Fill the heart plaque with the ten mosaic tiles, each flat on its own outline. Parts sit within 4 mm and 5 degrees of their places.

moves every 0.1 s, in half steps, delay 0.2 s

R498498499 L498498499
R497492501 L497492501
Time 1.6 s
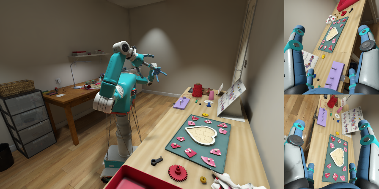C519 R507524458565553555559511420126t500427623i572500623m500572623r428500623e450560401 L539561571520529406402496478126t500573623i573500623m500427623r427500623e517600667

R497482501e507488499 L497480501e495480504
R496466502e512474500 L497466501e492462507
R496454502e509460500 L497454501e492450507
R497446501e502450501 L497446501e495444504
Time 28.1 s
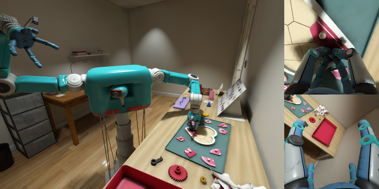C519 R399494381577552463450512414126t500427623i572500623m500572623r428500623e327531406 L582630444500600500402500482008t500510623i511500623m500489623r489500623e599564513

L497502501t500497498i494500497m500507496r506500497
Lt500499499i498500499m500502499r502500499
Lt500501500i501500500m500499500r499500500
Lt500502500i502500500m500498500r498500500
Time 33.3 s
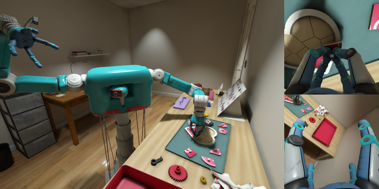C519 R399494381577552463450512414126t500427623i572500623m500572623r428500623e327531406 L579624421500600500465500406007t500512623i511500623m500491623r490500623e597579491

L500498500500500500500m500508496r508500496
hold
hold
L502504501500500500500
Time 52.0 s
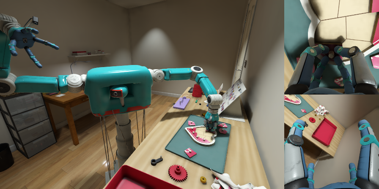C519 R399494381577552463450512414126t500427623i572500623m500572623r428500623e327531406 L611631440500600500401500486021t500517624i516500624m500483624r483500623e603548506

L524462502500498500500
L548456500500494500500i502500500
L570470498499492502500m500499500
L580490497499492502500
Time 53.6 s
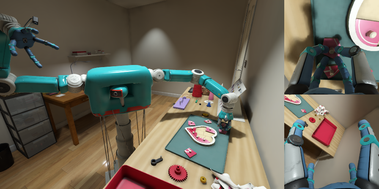C519 R399494381577552463450512414126t500427623i572500623m500572623r428500623e327531406 L633630439500600500403500478020t500517623i516500624m500483623r484500623e603553501

Lt500496500i495500500m500504500r505500500
Lt500496500i495500500m500505500r505500500
Lt500496500i500500499m500505500r500500499
Lt500499499i497500498m500502499r504500498
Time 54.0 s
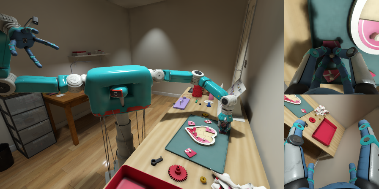C519 R399494381577552463450512414126t500427623i572500623m500572623r428500623e327531406 L633633439500600500403500478011t500512623i511500624m500488623r488500624e603555501

L500496500t500496497i491500495m500507496r509500495
L500488500t500495497i489500495m500508495r511500495
L499476502500498500500
L496464500500488500500i491500496
L491458495500474500500
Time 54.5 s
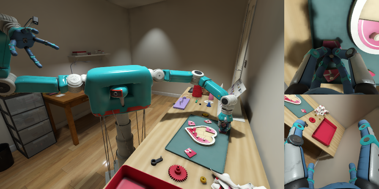C519 R399494381577552463450512414126t500427623i572500623m500572623r428500623e327531406 L633633439500600500403500478008t500511623i510500623m500489623r489500623e603554501

L484462491500458500500
L479468488500444500500
L472480484500428500500
L469488482500414500500
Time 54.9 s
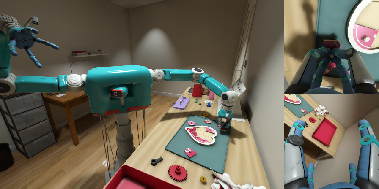C519 R399494381577552463450512414126t500427623i572500623m500572623r428500623e327531406 L631625438500600500408500460008t500511623i510500623m500490623r489500623e603550502

L465496480500404500500
L462498481500400500500
L462498481500398500500
L462498478498398499500e500514491
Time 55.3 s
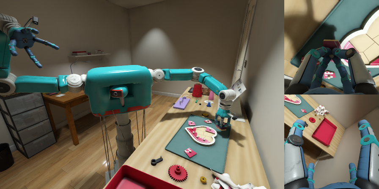C519 R399494381577552463450512414126t500427623i572500623m500572623r428500623e327531406 L626622435500600500439500421008t500511623i510500623m500490623r489500623e604549501

L462498478500398500500e499518493
L462498481500398500500e500522488
L463498479500396500500e500518488
L463498479500396500500
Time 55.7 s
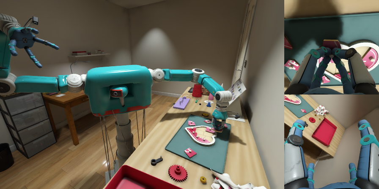C519 R399494381577552463450512414126t500427623i572500623m500572623r428500623e327531406 L616623430500600500518500402008t500511623i510500623m500490623r489500623e604551499

L463498479500398500500
L462498481500398500500
L462498481500402500500
L465500480500408500500
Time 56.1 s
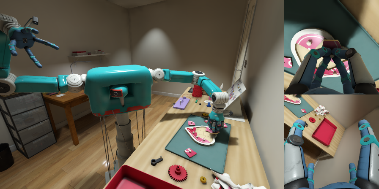C519 R399494381577552463450512414126t500427623i572500623m500572623r428500623e327531406 L609623426500600500581500441008t500511623i510500623m500490623r489500623e604555496

L470506483500420500500
L477514487500432500500
L482514492500448500500
L487510495500464500500
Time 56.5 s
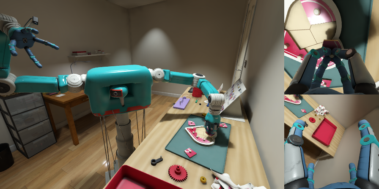C519 R399494381577552463450512414126t500427623i572500623m500572623r428500623e327531406 L602623422500600500600500496008t500511623i510500623m500490623r489500623e603559493

L492504498500482500500
hold
hold
L502504501500500500500
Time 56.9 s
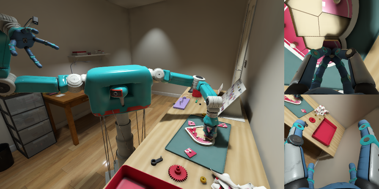C519 R399494381577552463450512414126t500427623i572500623m500572623r428500623e327531406 L598626420500600500595500531008t500511623i510500623m500490623r489500623e602563492

L503510502
L502512501
L500510500
L499508502
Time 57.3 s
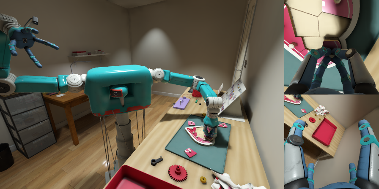C519 R399494381577552463450512414126t500427623i572500623m500572623r428500623e327531406 L599627420500600500595500531008t500511623i510500623m500490623r489500623e602563492

L499506502
L499504502t500495497i491501496r509501496
L500504500
hold
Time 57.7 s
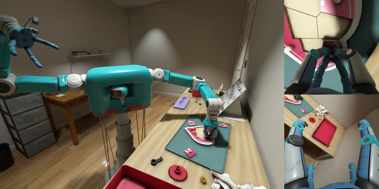C519 R399494381577552463450512414126t500427623i572500623m500572623r428500623e327531406 L599629420500600500595500531008t500511623i510500623m500490623r489500623e602564491

hold
hold
L503498499
L504500498500498500500
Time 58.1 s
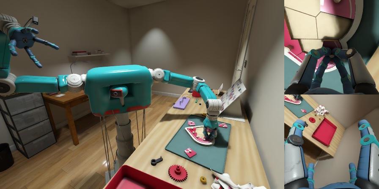C519 R399494381577552463450512414126t500427623i572500623m500572623r428500623e327531406 L599630420500600500595500531008t500511622i510500624m500490623r489500624e602565491

L501502498
L500502500t500496498i493501497m500506497r507501497
Lt500499499i498500499m500502499r502500499
Lt500501500i501500500m500499500r499500500
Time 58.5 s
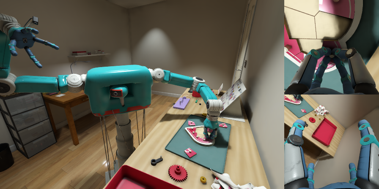C519 R399494381577552463450512414126t500427623i572500623m500572623r428500623e327531406 L599631419500600500595500532008t500511622i510500624m500490623r489500624e602565491

Lt500502500i502500500m500498500r498500500
Lt500503500i503500500m500497500r497500500
Lt500504500i504500500m500496500r496500500
Lt500502500
Lt500502500i504500500m500497500r497500500
hold
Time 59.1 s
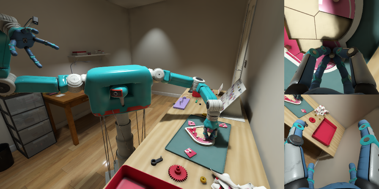C519 R399494381577552463450512414126t500427623i572500623m500572623r428500623e327531406 L599631420500600500595500532014t500514623i513500624m500487623r486500624e602566491

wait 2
L500496500
L500494500
L499484502r500500499
L502472505t500502500i502500499m500498500r498500499
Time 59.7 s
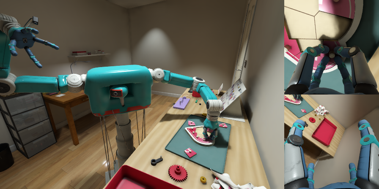C519 R399494381577552463450512414126t500427623i572500623m500572623r428500623e327531406 L599631419500600500595500532019t500516623i517500624m500484623r483500624e602566491

L510458519500494500500
L517454539500488500500m500498500r498500500
L530468565500478500500i501500500
L540488587500470500500
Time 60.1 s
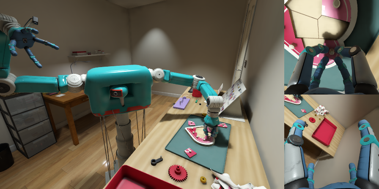C519 R399494381577552463450512414126t500427623i572500623m500572623r428500623e327531406 L601625422500600500594500535022t500518623i518500623m500482623r482500623e603562493

L548496598500468500500
L549498604500466500500
L547496600500466500500
L543496598500468500500
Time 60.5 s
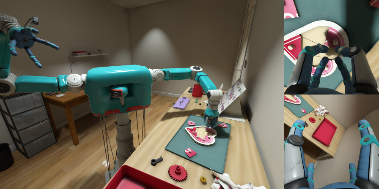C519 R399494381577552463451512414126t500427623i572500623m500572623r428500623e327531406 L608622438500600500586500551023t500518623i518500623m500482623r481500623e603547507

L544498596500468500500e468360459
L544500592501470498500
L542508577499474497500
L527522557500480500500
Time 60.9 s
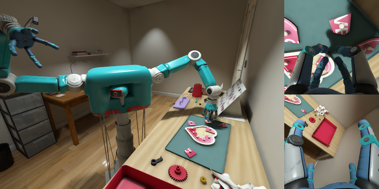C519 R399494381577552463450512414126t500427623i572500623m500572623r428500623e327531406 L618623462500600500569500573023t500518623i518500623m500482623r481500623e597519507

L512520532
hold
L499498502
hold
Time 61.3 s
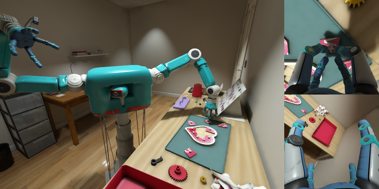C519 R399494381577552463451512414126t500427623i572500623m500572623r428500623e327531406 L624626471500600500560500580023t500518623i518500623m500482623r481500623e596515506

hold
L499508502
L495520504t500498500i497500500m500503500r503500500
L495526504t500496500i496500500m500505500r505500500
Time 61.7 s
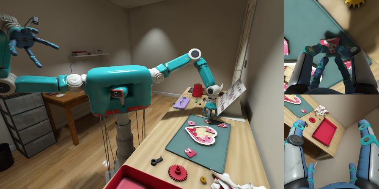C519 R399494381577552463450512414126t500427623i572500623m500572623r428500623e327531406 L624626472500600500560500580023t500518623i518500623m500482623r481500623e596515506

L498526503i495500500
L499518502500498500500t500496500i495500500m500505500r505500500
L499510502t500496501i495500500m500505500r505500500
Lt500496501i495500500m500505500r505500500
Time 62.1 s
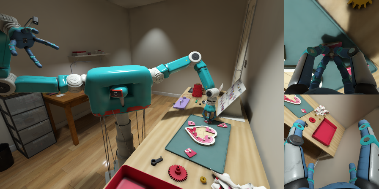C519 R399494381577552463450512414126t500427623i572500623m500572623r428500623e327531406 L623632472500600500560500580016t500515623i515500623m500485623r485500623e597521508

Lt500496500i495500500m500506500r505500500
Lt500499499i499500499m500502499r502500499
Lt500496497i494500496m500507496r507500496
Lt500494496i491500494m500509494r509500494
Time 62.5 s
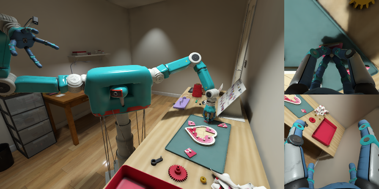C519 R399494381577552463450512414126t500427623i572500623m500572623r428500623e327531406 L623633472500600500559500581009t500511624i511500624m500489624r489500624e598522509

L500490500i491500495r509500495
L498476499500502500500i492500496r508500496
L491454488500506500500m500508496
L482442476500512500500
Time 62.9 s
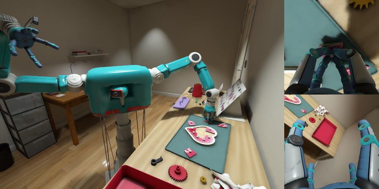C519 R399494381577552463450512414126t500427623i572500623m500572623r428500623e327531406 L623632472500600500559500581008t500511623i511500622m500490623r489500623e598522509

L469452457500522500500
L458476444500530500500
L451494436499534502500
L449500432499536502500
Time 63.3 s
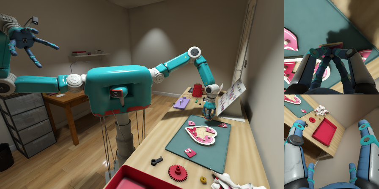C519 R399494381577552463450512414126t500427623i572500623m500572623r428500623e327531406 L619623467500600500567500575008t500511623i511500623m500490623r489500623e595512504

L451498433500536500500
L452498434500534500500
L451498428498534499500
L445498423500538500500
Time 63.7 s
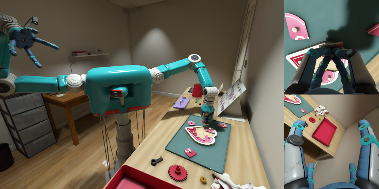C519 R399494381577552463450512414126t500427623i572500623m500572623r428500623e327531406 L608622453499600500584500554008t500511623i511500623m500490623r489500623e599526510

L446498425500538500500
L449500432500536500500
L459508447500530500500
L470518460500522500500
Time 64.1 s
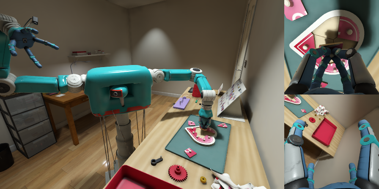C519 R399494381577552463450512414126t500427623i572500623m500572623r428500623e327531406 L596622435500600500596500527008t500511623i511500623m500490623r489500623e602551507

L481518477500512500500
hold
hold
L500498500
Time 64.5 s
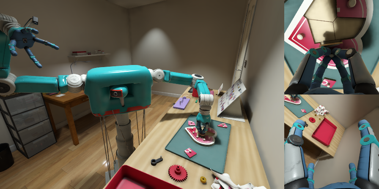C519 R399494381577552463450512414126t500427623i572500623m500572623r428500623e327531406 L590626427500600500599500513008t500511623i511500622m500490623r489500623e602561498

L500498500
hold
L501502503
L499510502500498500500
L500514500
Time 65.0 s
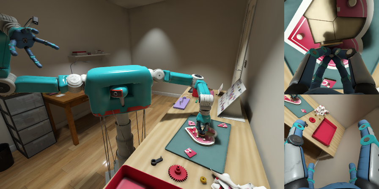C519 R399494381577552463450512414126t500427623i572500623m500572623r428500623e327531406 L591626427500600500599500513008t500511623i511500623m500490623r489500623e602561498

L500514500500498500500
L500512500
L499510502
L499506502
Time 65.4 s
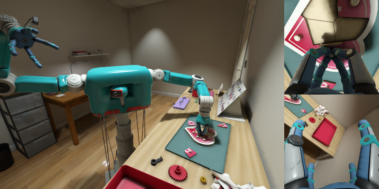C519 R399494381577552463450512414126t500427623i572500623m500572623r428500623e327531406 L591629427500600500599500515008t500511623i511500623m500490623r489500623e602563498

hold
hold
L500498500
L499498497
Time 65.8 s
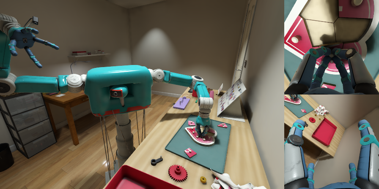C519 R399494381577552463450512414126t500427623i572500623m500572623r428500623e327531406 L590630427500600500599500515008t500511623i511500623m500490623r489500623e602564498

L498500496
hold
L500502500t500496498i494501497m500506497r506501497
L500500500t500499499i498500499m500502499r502500499
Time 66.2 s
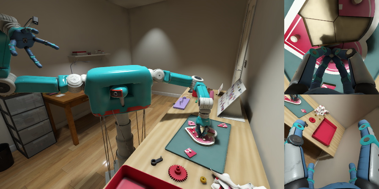C519 R399494381577552463450512414126t500427623i572500623m500572623r428500623e327531406 L590631427500600500599500515008t500511623i511500623m500490623r489500623e602565497

Lt500501500i501500500m500499500r499500500
Lt500502500i502500500m500498500r498500500
Lt500503500i503500500m500497500r497500500
Lt500504500i503500500m500496500r496500500
Lt500502500m500496500
Lt500502500i502500500r497500500
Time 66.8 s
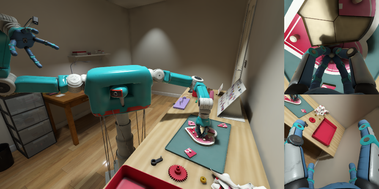C519 R399494381577552463450512414126t500427623i572500623m500572623r428500623e327531406 L590631427500600500599500515011t500513623i512500623m500488623r488500623e602565497

Li502500500m500498500
hold
L499494502
L499484502
L498472496t500502500i503500500m500498500r498500500
